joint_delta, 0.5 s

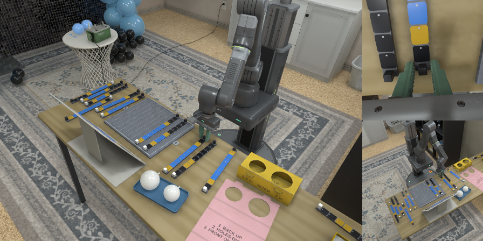R joints -18 35 105 0 40 15, 459 58 21, 0 0 -100, 5 -100 0, 23. Torso joints 337. Base. Camera 1175 572 841, -57 -52 -64, -69 72 2

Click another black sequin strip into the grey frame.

R501480501497513501477 B500500500
